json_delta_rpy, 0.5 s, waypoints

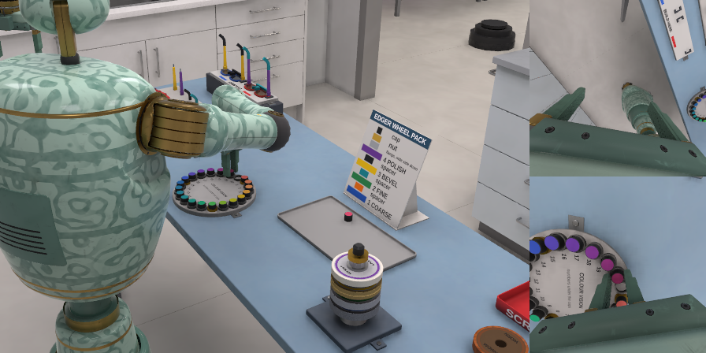R 533 -92 34, 0 1 -100, 98 -20 0, 24. L 394 484 336, 0 0 -100, 23 -97 0, 110. Base. Camera -941 -879 911, 80 37 -47, 42 -91 0

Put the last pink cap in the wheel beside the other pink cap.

{"right": {"position": {"x": -0.4, "y": -1.7, "z": 15.0}, "rotation": {"roll": -0.2, "pitch": 0.0, "yaw": 0.0}, "grip": 0.29}, "left": {"position": {"x": -0.2, "y": -0.6, "z": 0.2}}, "base": {"forward": 0.3, "left": 0.2, "turn_left": 0.0}}
